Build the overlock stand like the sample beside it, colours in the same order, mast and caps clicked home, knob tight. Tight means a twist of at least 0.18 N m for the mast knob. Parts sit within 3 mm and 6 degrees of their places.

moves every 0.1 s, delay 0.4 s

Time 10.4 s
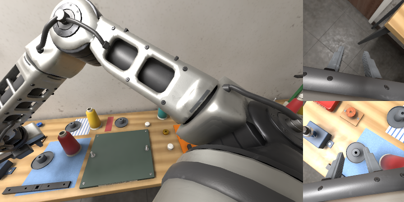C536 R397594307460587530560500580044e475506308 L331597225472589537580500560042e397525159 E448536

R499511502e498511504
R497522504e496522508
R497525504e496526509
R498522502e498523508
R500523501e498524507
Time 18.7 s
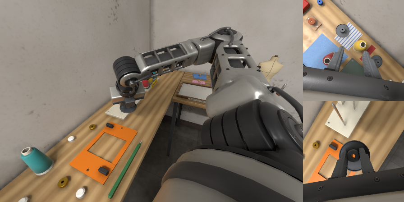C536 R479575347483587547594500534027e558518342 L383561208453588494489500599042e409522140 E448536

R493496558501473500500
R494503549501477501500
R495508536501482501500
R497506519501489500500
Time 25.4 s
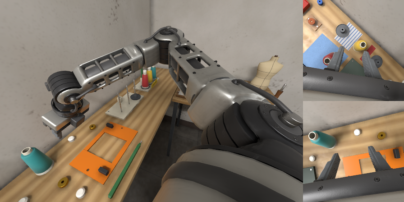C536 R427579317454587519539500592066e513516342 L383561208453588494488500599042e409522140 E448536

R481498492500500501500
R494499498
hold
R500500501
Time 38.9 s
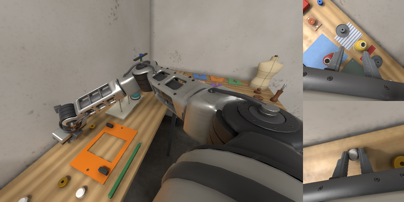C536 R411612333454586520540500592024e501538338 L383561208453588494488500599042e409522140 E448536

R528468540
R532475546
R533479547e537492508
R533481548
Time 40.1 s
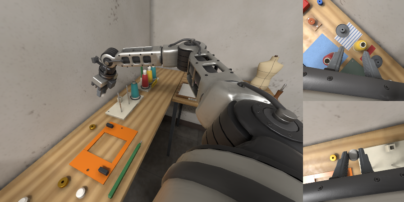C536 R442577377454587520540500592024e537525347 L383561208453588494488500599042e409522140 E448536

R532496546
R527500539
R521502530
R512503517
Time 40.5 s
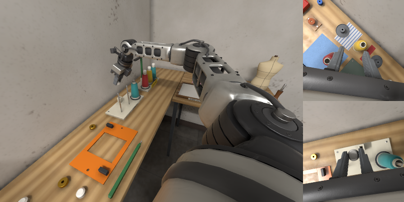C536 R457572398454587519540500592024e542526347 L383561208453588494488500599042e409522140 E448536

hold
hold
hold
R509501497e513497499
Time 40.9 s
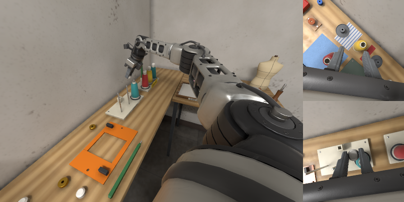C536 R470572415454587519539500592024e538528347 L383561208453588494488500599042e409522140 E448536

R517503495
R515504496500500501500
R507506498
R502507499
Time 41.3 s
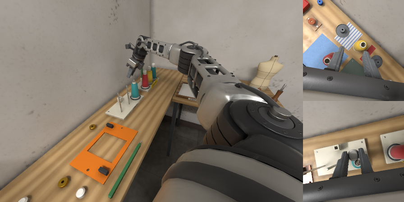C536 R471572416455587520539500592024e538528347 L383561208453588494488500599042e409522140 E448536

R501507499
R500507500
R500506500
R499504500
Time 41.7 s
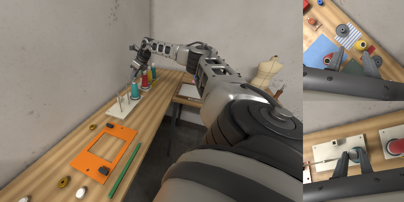C536 R476574415454586520540500592024e545528347 L383561208453588494488500599042e409522140 E448536

hold
R500500500
hold
hold
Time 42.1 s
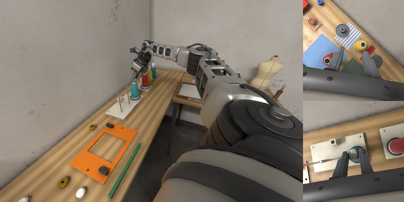C536 R476577415454587520540500592024e545529347 L383561208453588494488500599042e409522140 E448536

R500501500
R500502500
R500507500
R500511500
R500514500
R500518500
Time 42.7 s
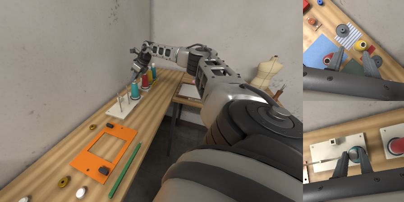C536 R476578415454587520540500592024e545529347 L383561208453588494488500599042e409522140 E448536

R500518500
hold
hold
R500511500
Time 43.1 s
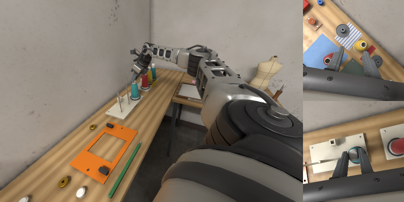C536 R476578415452585521540500592024e546530347 L383561208453588495488500599042e409522140 E448536

R500505500
R500501500
R500498500
hold
hold
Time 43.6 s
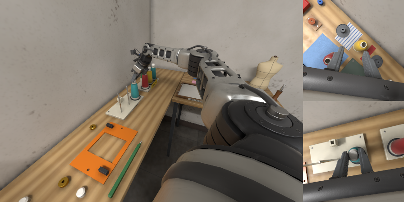C536 R476578415452585521540500592024e546530347 L383561208453588495488500599042e409522140 E448536

R500498500500500500514
hold
R500498500
hold
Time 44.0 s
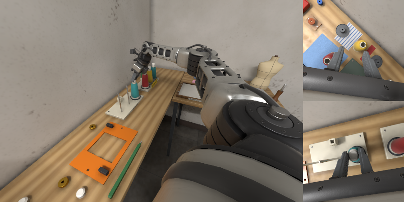C536 R476578415454587520540500592024e546530346 L383561208453588494488500599042e409522140 E448536

R502491499
R507475497
R508472496
R504485498
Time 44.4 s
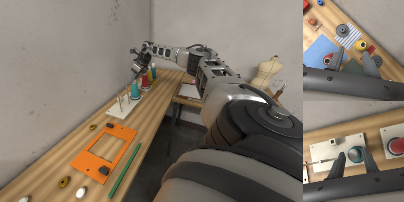C536 R476578415454587520540500592038e545530347 L383561208453588494488500599042e409522140 E448536

hold
R500501500
hold
hold
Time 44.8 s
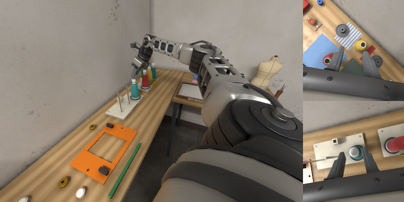C536 R478570414454586520540500592038e548527346 L383561208453588494488500599042e409522140 E448536

R502501484498508496492
R504503465495516491500
R506506450492521488500
R507512442490525486500
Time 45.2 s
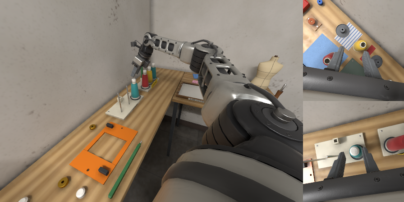C536 R478569414454587520540500592038e548527346 L383561208453588494488500599042e409522140 E448536

R507517436487528486500e504493498
R507518432485530487500e498495500
R507519431483530488500e495499501
R506521431482529489500e493502502
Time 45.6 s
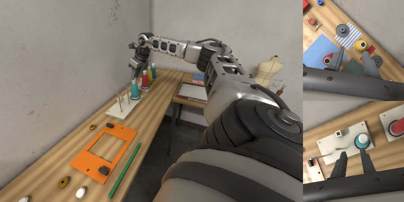C536 R479570404465591522553500585030e554526345 L383561208453588494488500599042e409522140 E448536

R505522430481529491500e497502501
R504522429480529494500
R503521430479529496500
R501521431479530498500
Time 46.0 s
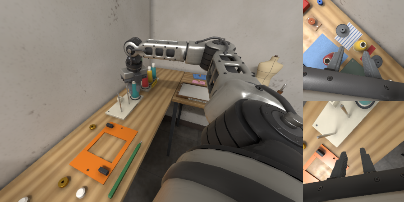C536 R483577372494599510586501551030e555524344 L383561208453588494488500599042e409522140 E448536

R500522432479529501500
R499521434480528503500
R499516444483524503500
R498512457487519503500
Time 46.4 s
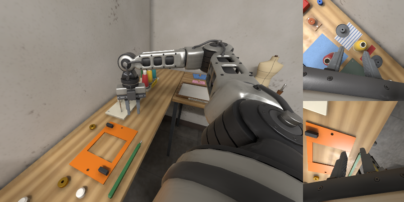C536 R484585346502599486599500515030e555526344 L383561208453588494488500599042e409522140 E448536

R498506475492511503500
hold
R500500499
hold
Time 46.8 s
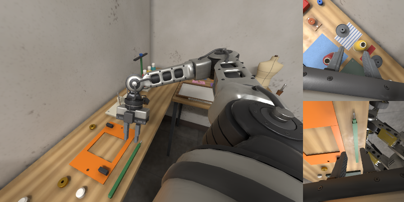C536 R484595317489591460596500473030e562531343 L383561208453588494488500599042e409522140 E448536

R500502501
R502511504
R503519507
R502522506
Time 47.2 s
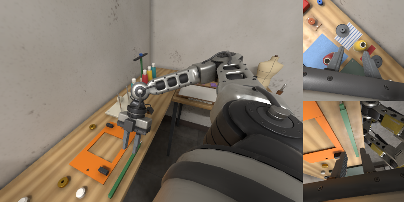C536 R484597308480587454592500460030e564532342 L383561208453588494488500599042e409522140 E448536

R501521503
R500520501e493501503
R500518500
R500513500
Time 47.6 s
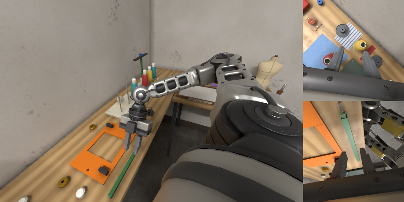C536 R485602310480587454592500461030e564533342 L383561208453588494488500599042e409522140 E448536

R501509500
R500504500
hold
hold
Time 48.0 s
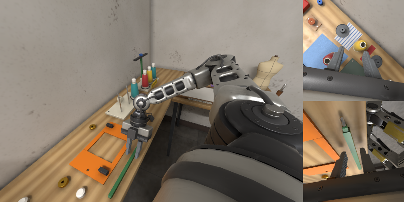C536 R485611311480587454592500461030e562534343 L383561208453588494488500599042e409522140 E448536

R500500500500500500470
hold
hold
hold
hold
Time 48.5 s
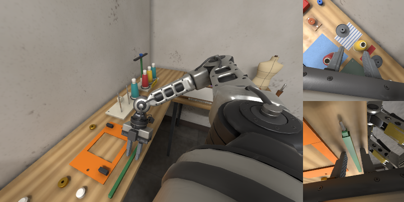C536 R485612310480587454592500461030e561535343 L383561208453588494488500599042e409522140 E448536

hold
R500483500
R497465503
R485458512501498499500
R472460524503496498500
R462467536506493498500
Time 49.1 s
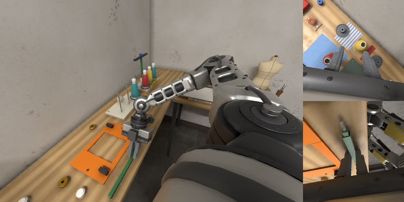C536 R485612310480587454592500461011e561535343 L383561208453588494488500599042e409522140 E448536

R459474543510490497500e450483510
R460479548514486496500e446480506
R461482552518482497500
R464484555522479498500
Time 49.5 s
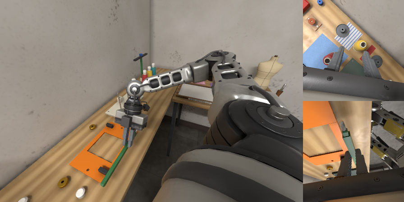C536 R479596316483588456593499463011e558531344 L383561208453588494488500599042e409522140 E448536

R468484556524477499500
R472486554525476501500
R476487551526475503500
R480487549526475506500
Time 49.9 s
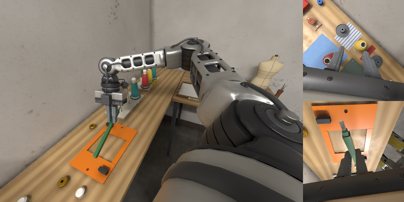C536 R462585337495596471599500483011e535523347 L383560208453588494489500599042e409521140 E448536

R482487547525475508500e504492500
R486487544523475510500
R490486541522475512500
R496486538521475514500
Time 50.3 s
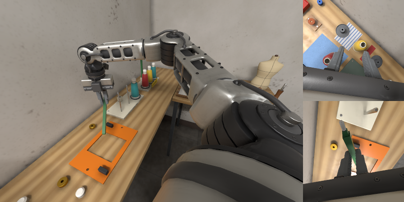C536 R449579359499600506598500519011e521518344 L383560208453588494488500599042e409521140 E448536

R502485534520475516500
R510485526518475518500
R516486517516475519500
R520487507514476520500
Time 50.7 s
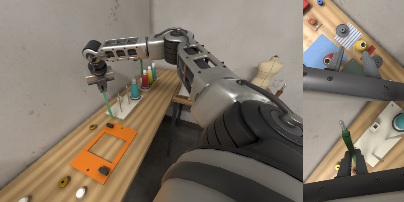C536 R443574376481592533587500549011e526518345 L383561208453588494488500599042e409522140 E448536

R521489499511478520500
R515492498507486513500
R506497500503494505500
hold
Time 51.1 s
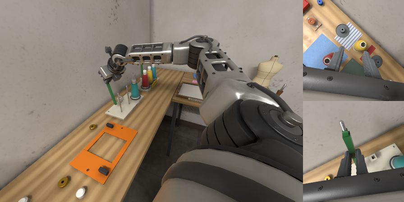C536 R446567390441569543559500581011e547524346 L383561208453588494488500599042e409522140 E448536

R499500500500500500500
hold
hold
R501500510
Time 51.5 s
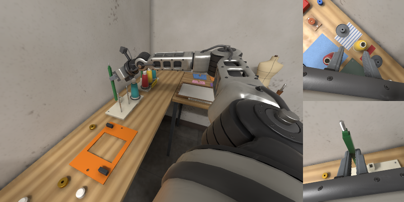C536 R452564390421550534540500592011e562529342 L383561208453588494488500599042e409522140 E448536

R503500521
R503500526
R503500525501500501500
R502502517
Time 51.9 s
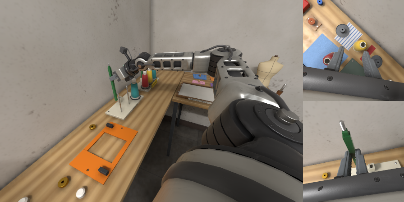C536 R452564390421550534540500592011e562529343 L383561208453588494488500599042e409522140 E448536

R501504509
R500506503
R500507501
R500507500
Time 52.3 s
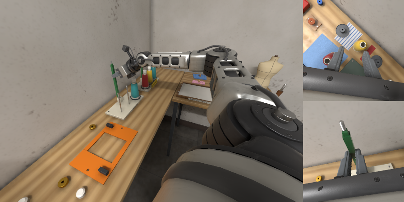C536 R453564400420550534539500592011e558529344 L383561208453588494488500599042e409522140 E448536

R500506500
hold
hold
hold
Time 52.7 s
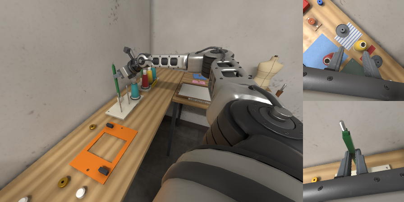C536 R453567402420550534540500592011e557530344 L383561208453588494488500599042e409522140 E448536

R500511499
R500522499
R500519500
R500508500
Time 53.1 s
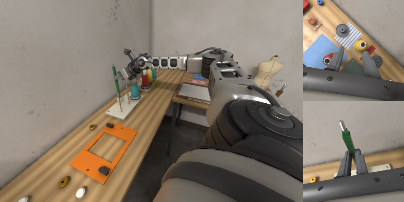C536 R453568402420550534540500592011e557531344 L383561208453588494488500599042e409522140 E448536

R500507500
R500513500
R500518500
R501523500499500498500
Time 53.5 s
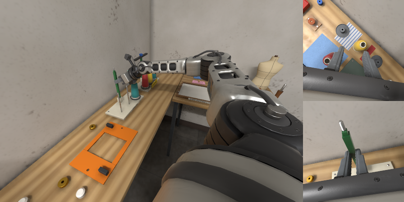C536 R453574402420550534540500592011e557533344 L383561208453588494488500599042e409522140 E448536

R501523499
hold
hold
R500515499e496496502
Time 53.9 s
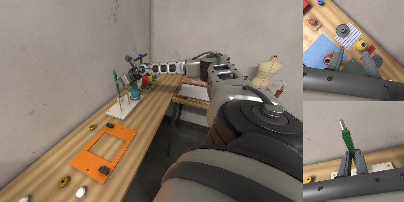C536 R453575403419548535540500592011e556534345 L383561208453588495488500599042e409522140 E448536

R500508499
R500503499
R500499499
hold
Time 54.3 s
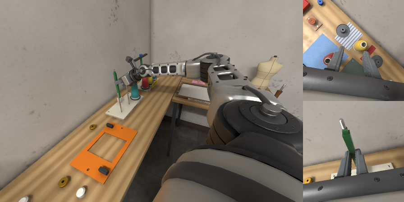C536 R453575403419545536540500592011e556534345 L383561208453588495488500599042e409522140 E448536

hold
R500499499500500499517
hold
hold
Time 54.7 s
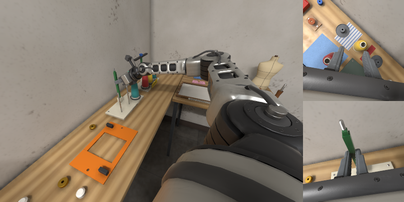C536 R454575402420549535540500592011e556532344 L383561208453588494488500599042e409522140 E448536

hold
R502499500
R508495497
R515491494
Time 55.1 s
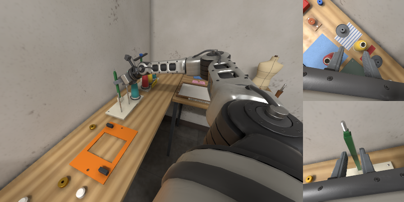C536 R453575402420549535540499592028e556532344 L383561208453588494488500599042e409522140 E448536

R518489492
R517489492
R511493495
hold
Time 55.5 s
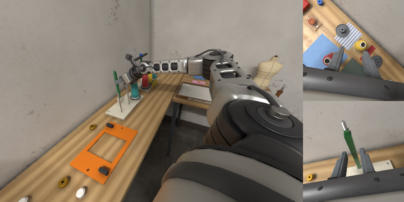C536 R456574401421550535540500592028e558532344 L383561208453588494488500599042e409522140 E448536

hold
hold
R496500487500500500508
R491500473
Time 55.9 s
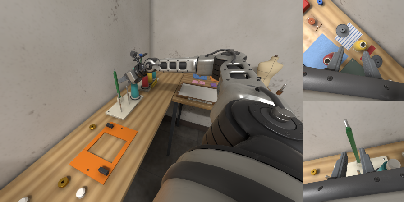C536 R462570398421550535540500592028e565531341 L383561208453588494488500599042e409522140 E448536

R488498462
R486498455
R485499449
R483501447
